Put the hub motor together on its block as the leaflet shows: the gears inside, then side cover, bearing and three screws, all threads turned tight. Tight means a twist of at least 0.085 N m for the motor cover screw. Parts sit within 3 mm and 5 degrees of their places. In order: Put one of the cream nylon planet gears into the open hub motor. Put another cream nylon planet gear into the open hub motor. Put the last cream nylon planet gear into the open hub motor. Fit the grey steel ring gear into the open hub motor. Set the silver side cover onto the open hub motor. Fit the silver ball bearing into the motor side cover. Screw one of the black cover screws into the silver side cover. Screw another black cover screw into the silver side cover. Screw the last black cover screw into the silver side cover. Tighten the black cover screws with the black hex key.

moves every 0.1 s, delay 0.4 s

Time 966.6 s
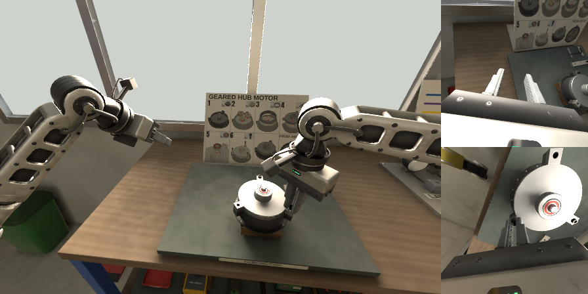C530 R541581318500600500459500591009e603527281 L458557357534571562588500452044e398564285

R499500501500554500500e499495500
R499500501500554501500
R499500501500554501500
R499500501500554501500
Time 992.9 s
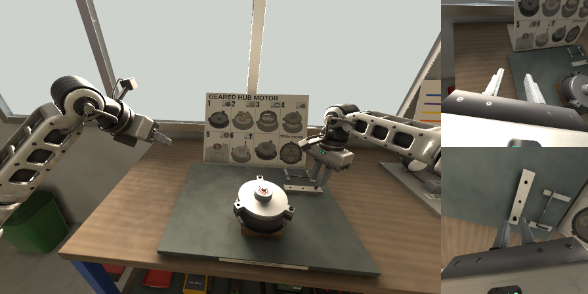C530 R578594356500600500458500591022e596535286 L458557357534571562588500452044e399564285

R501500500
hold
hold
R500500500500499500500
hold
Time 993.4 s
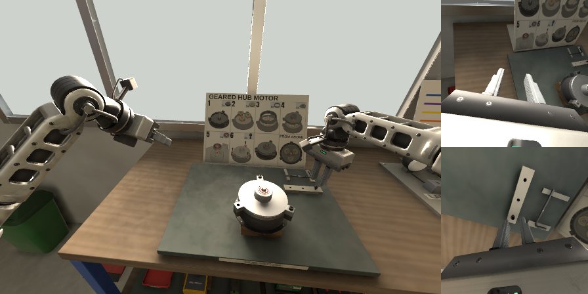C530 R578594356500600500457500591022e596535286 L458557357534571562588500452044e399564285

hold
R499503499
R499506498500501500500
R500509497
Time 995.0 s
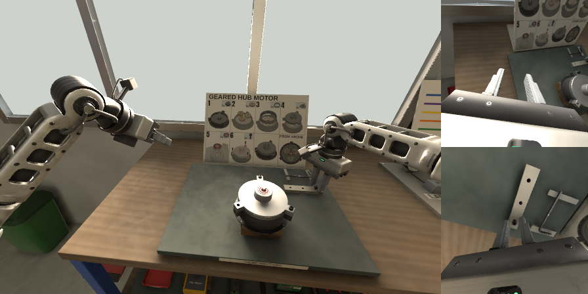C530 R578599355499600500457500591022e596537286 L458557357534571562588500452044e399564285

hold
R500494500
R499486500
R497475498500497500500
R494466496500494500500
R486461493499490500500
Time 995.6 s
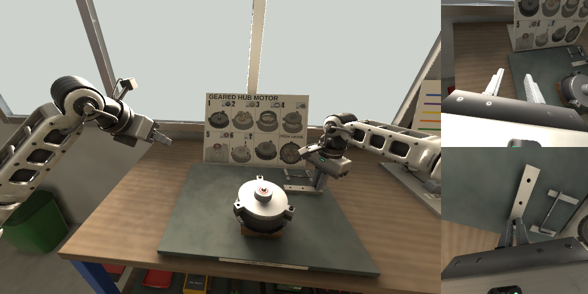C530 R578599355500600500457500590008e597537286 L458557357534571562588500452044e399564285

R476461489499487499500
R467465484500484500500
R462470480500482500500
R461476479499482500500
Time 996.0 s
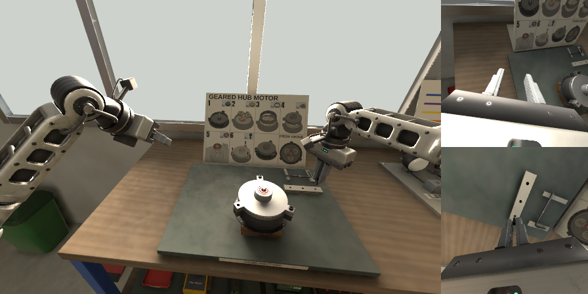C530 R575585353499600500449500586008e598531285 L458557357534571562588500452044e398564285

R459481479499482500500
R458486479499482500500
R458489479499481501500e489491505
R457492479500481501500
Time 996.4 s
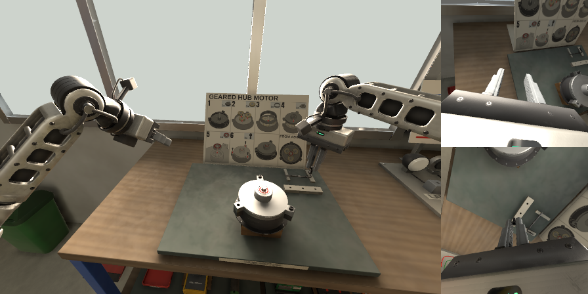C530 R559571345500600500429500570008e597524285 L458557357534571562588500452044e399564285

R458495479500482500500
R458498479500482500500
R458501479499481501500
R459505479499481501500
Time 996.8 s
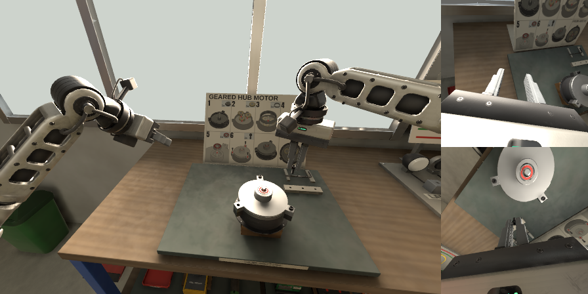C530 R542566337500600499413500550008e592521287 L458557357534571562588500452044e399564285

R461510480500483500500
R468515484500486500500
R477517489500490500500
R488514494500494501500
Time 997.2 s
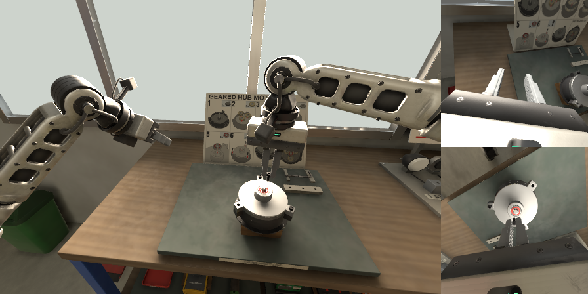C530 R521566326500600499402500520008e583520291 L458557357534571562588500452044e399564285

R496511497500497501500
R499506499500499500500
hold
hold
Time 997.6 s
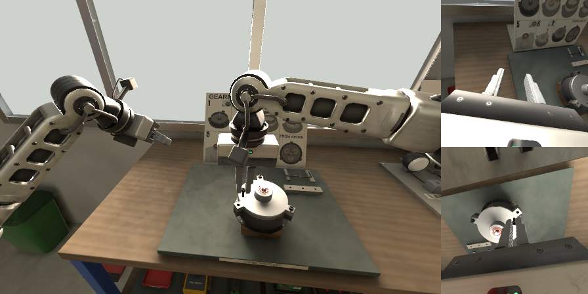C530 R511572321500600499400500503008e577523294 L458557357534571562588500452044e399564285

hold
hold
hold
hold
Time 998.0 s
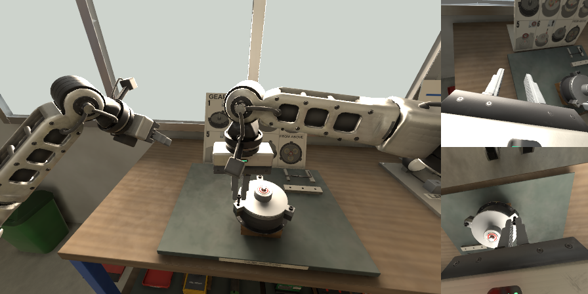C530 R510574321500600499400500502008e577524294 L458557357534571562588500452044e398564285

R500501501
R500502502
R500504501
R500505500
R500505500
R500505500
R500505500
R500505500
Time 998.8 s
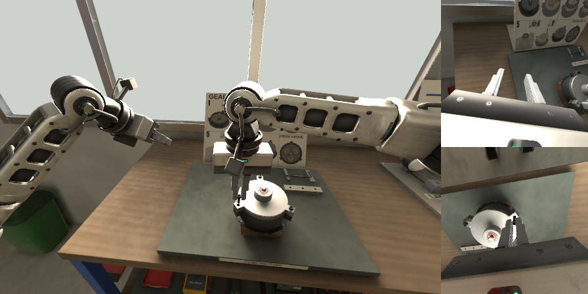C530 R510575321500600499400500502008e577525294 L458557357534571562588500452044e399564285

R501505500
R501505500
R500505500
R500505500
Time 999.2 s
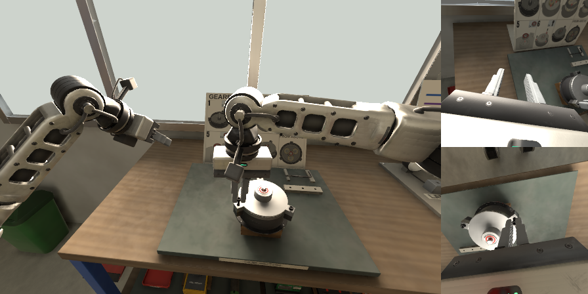C530 R510577321500600499400500502008e577526294 L458557357534571562588500452044e399564285

R500504500
hold
hold
R501503501500522500500
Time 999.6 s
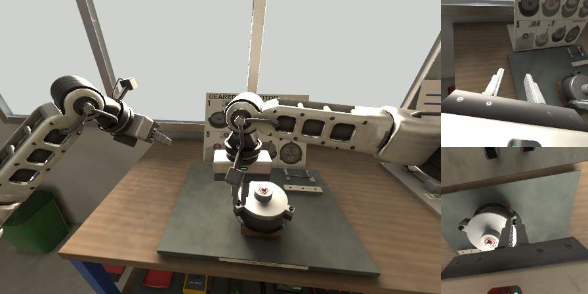C530 R510580321500600499400500502008e577527295 L458557357534571562588500452044e399564285

R501503501500544500500
R501503501500551499500e501495499
R500503501500552499500
R500503501500553499500
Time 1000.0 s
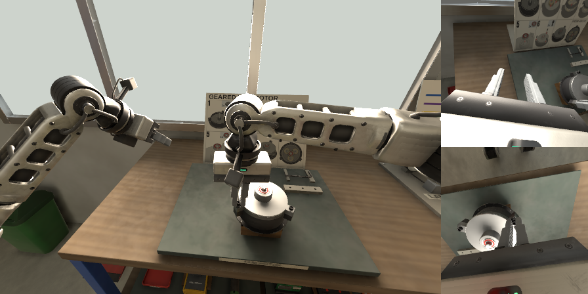C530 R510580321500600499401500516008e577527295 L458557357534571562588500452044e399564285

R500503501500553500500
R500503501500552500500
R500503501500552499500
R500503501500553499500
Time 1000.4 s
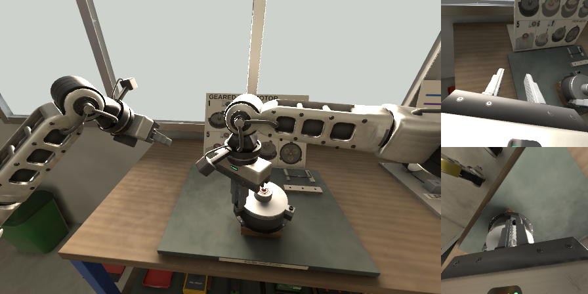C530 R510580321500600499441501581008e577525295 L458557357534571562588500452044e399564285

R500503501500553499500
R500503501500553500500e500493499
R500503501501552499500
R500503501501552499500
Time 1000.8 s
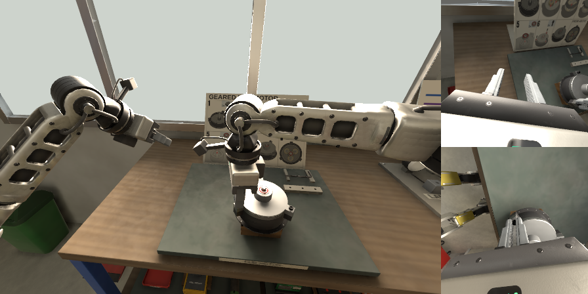C530 R510580321500600499517501599008e577524294 L458557357534571562588500452044e398564285

R500502501500553499500
R500502501500553500500
R500502501500552500500
R501502501500552499500
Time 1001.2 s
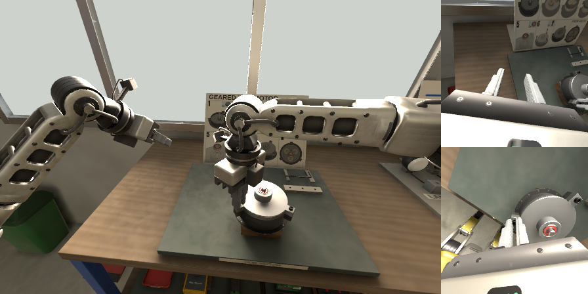C530 R510580321500600499587500548008e577521294 L458557357534571562588500452044e398564285

R501502501500553499500
R501502501500553499500
R501502501500553499500
R501502501500552499500e497490498
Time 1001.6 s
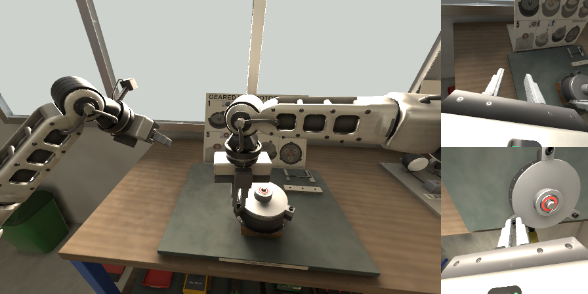C530 R510580321500600499596500471008e577519294 L458557357534571562588500452044e398564285

R501502501500552499500
R501502501500553499500
R501502501500549499510
R501502501500530499506
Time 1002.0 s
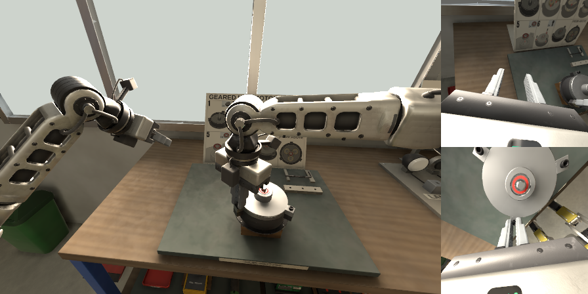C530 R510580321499600499547500412008e576516293 L458557357534571562588500452044e399564285

R500501501500511499500
hold
hold
hold
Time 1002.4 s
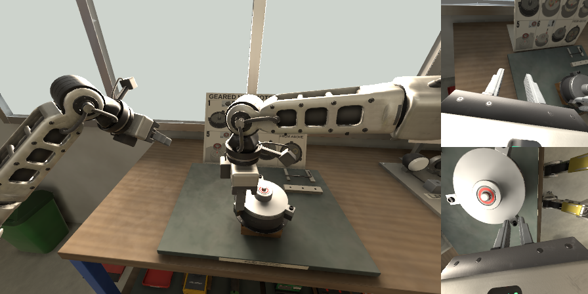C530 R511580321500600499493499400014e576513292 L458557357534571562588500452044e399564285

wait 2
R500500500500477500500
R500500500500454501500
R500500500499446501500
R500500499500446500500
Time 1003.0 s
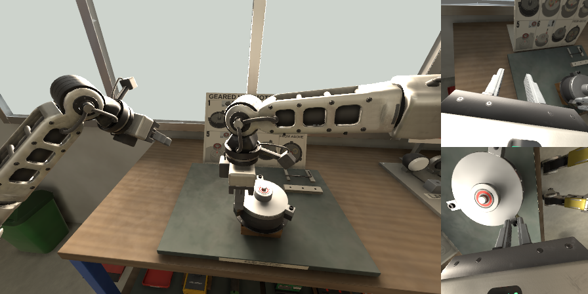C530 R511580321500600499491499400014e575513292 L458557357534571562588500452044e399564285

R499500500500446500500
R500500500500446500500
R500500500500446501500
R500500500500446501500
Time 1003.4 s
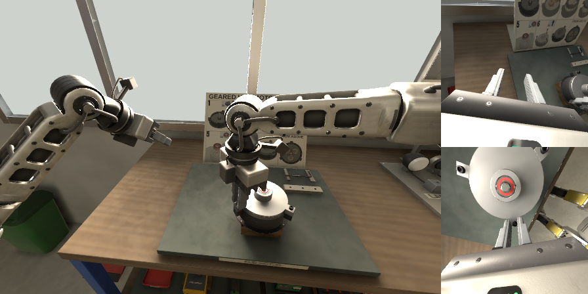C530 R510580321500600499562499422014e576516293 L458557357534571562588500452044e399564285

R500501500500446500500
R500500500500447500500
R500500500500447501500e501501500
R500500500500446501500
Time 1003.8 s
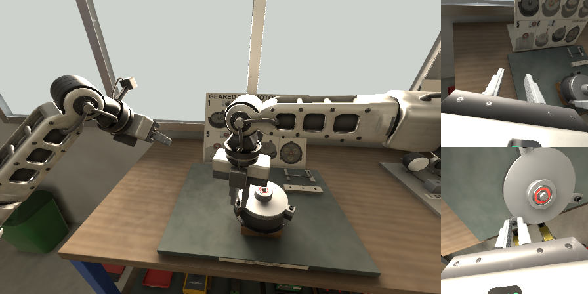C530 R510580321500600499600500493014e577520294 L458557357534571562588500452044e399564285

R500500500500446500500
R500500500499446500500
R500500500500446501500
R500500500500446501500
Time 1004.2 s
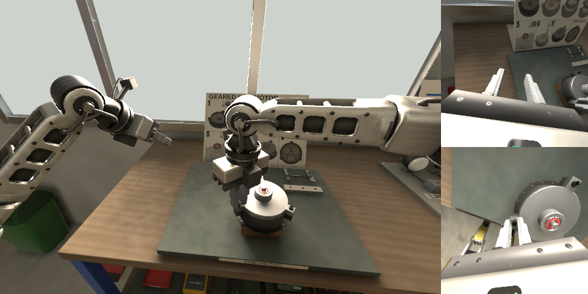C530 R510580321500600500573500568014e577521294 L458557357534571562588500452044e399564285

R501500500500446500500
R500500500500446500500
R500500500500446501500
R500501500500446501500
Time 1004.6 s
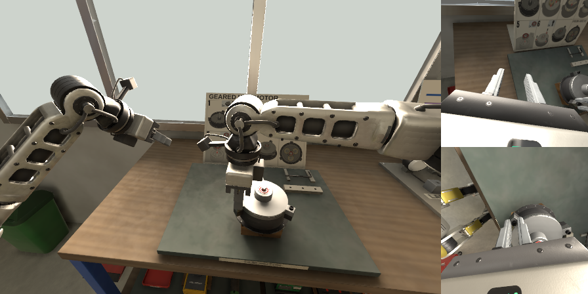C530 R511580321500600499488501599014e577524294 L458557357534571562588500452044e399564285

R500500500500447500500
R500500500500447500500
R500500500500446500500
R500500500500446500500e500500500
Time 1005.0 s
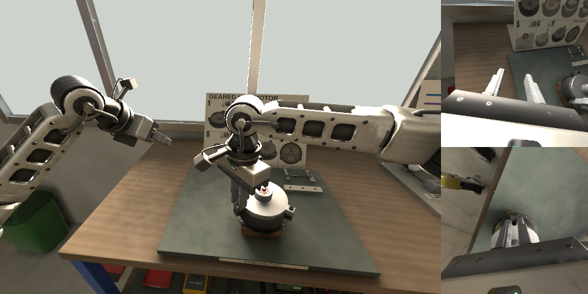C530 R511580321500600499425500567014e578526294 L458557357534571562588500452044e399564285

R500500500499446500500
R500500500499446500500
R500500500500446501500
R500500500500450501500
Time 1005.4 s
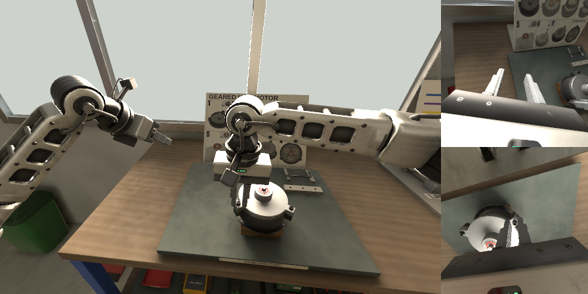C530 R511580321500600499402500480014e577527295 L458557357534571562588500452044e399564285

R500500500500469500500
hold
hold
R500500500500500500486
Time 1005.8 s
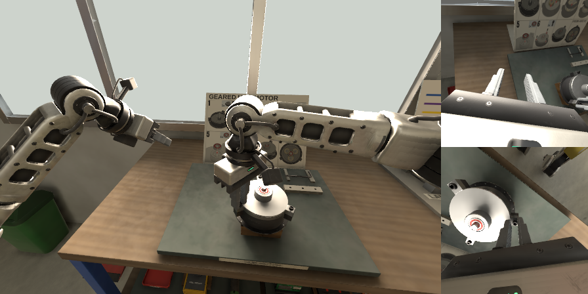C530 R511580321500600499438499422014e577529295 L458557357534571562588500452044e399564285

hold
hold
hold
R500500501500504500500
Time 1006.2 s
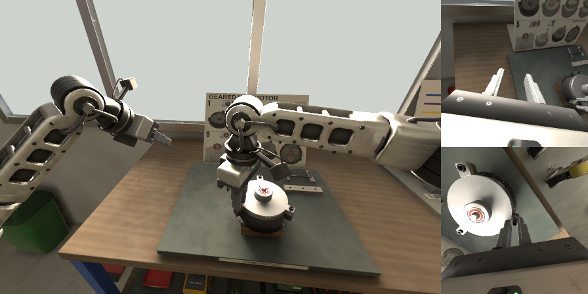C530 R510580321500600499446499416009e577529295 L458557357534571562588500452044e399564285

R500500501500523500500
R500500501501544499500
R501500501501553499500
R501500501500555500500e501493499
R501500501500555500500
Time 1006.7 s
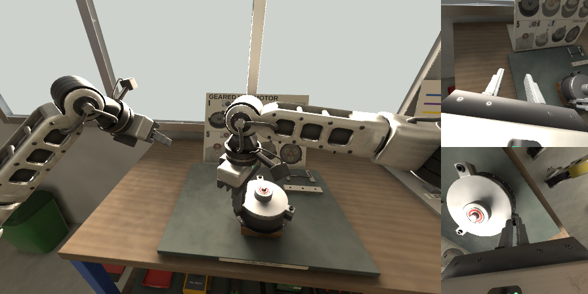C530 R510580321500600499440499420009e577529295 L458557357534571562588500452044e399564285

R501500501500555499500
R501500501500555499500
R501500501501555499500
R501500501501555499500
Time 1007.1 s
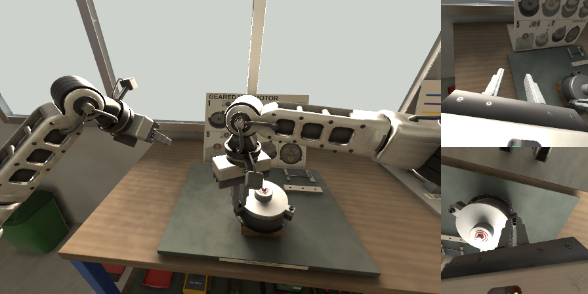C530 R510580321500600499401500487009e577527295 L458557357534571562588500452044e399564285

R501500501500555499500
R501500501500555499500
R501500501500555499500
R501500501500555499500
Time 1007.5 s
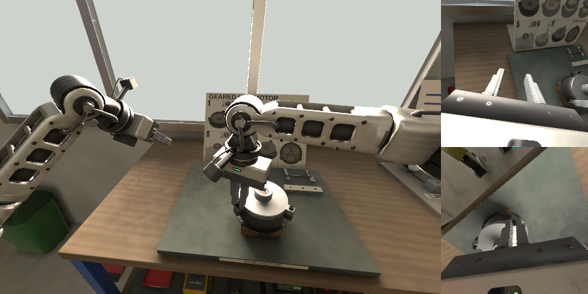C530 R510580321500600499424500564009e577525294 L458557357534571562588500452044e399564285

R501500501500556499500
R501500501501556499500
R501500501501555499500e499491499
R501500501500555499500
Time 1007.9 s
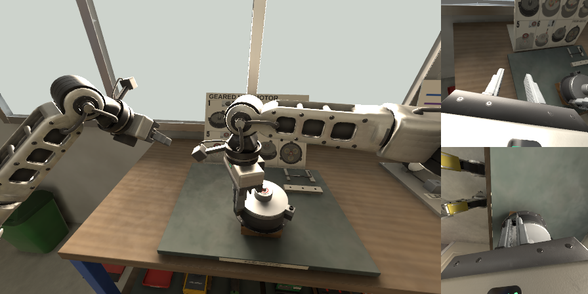C530 R510580321500600499496501600009e577524294 L458557357534571562588500452044e399564285

R501500501500555499500
R501500501500555499500
R501500501500555499500
R501500501500555499500
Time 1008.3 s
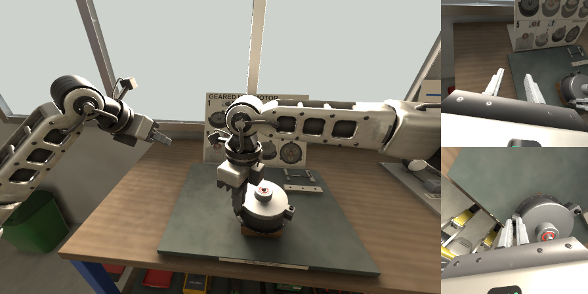C530 R510580321500600499572501570009e577522294 L458557357534571562588500452044e399564285

R501500501500555499500
R501500501500555499500
R501499501500555498500e497488498
R501499501500555498500
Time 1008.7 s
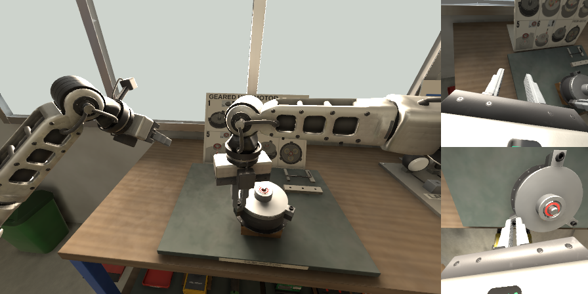C530 R510581321500600499600500494009e577520294 L458557357534571562588500452044e399564285

R501499501500555499500
R501499501501555499500
R501499501501551499510
R501499501500532499505
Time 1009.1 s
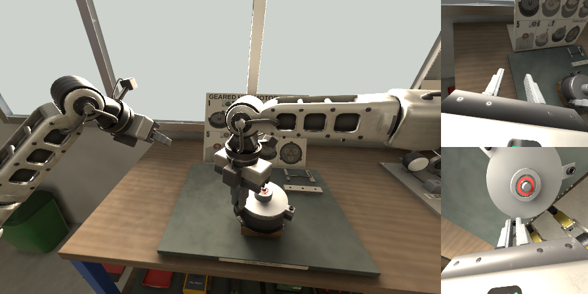C530 R510581321500600499562499422009e576516293 L458557357534571562588500452044e399564285

hold
R499500500500502500500
hold
R500500499
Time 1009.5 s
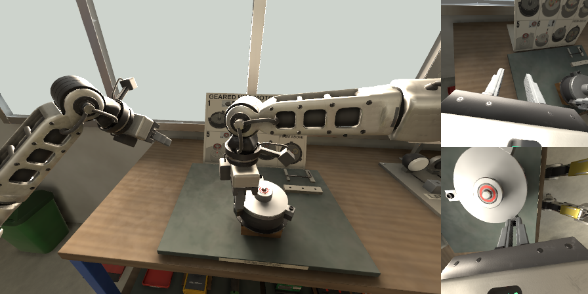C530 R511580321500600499491499400019e575513292 L458557357534571562588500452044e399564285

hold
hold
hold
R500500500500477500500
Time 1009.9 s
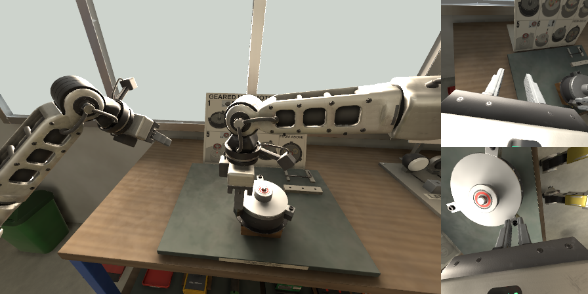C530 R510580321500600499487499401014e575513292 L458557357534571562588500452044e399564285

R500500500500454500500
R500500501500446500500
R500501500500446500500
R500500500500446501500
